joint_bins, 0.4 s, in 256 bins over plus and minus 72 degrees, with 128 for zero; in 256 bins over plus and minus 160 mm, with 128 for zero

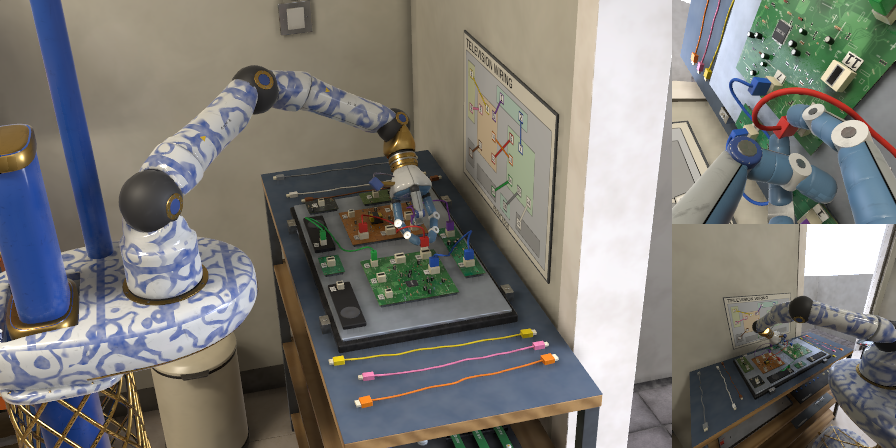R joints -50 69 -44 68 -2 71 -63, 587 90 82, 2 -72 -69, 4 69 -72, 23, tips 0 28 103, 14 3 149, -15 4 150. Torso joints 590. Base. Camera 109 -1515 1053, 16 86 -49, 97 -22 -6

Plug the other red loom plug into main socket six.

129 129 128 127 128 128 128 15 128 128 128 128 128 128 128 128 128 128 128 128 128
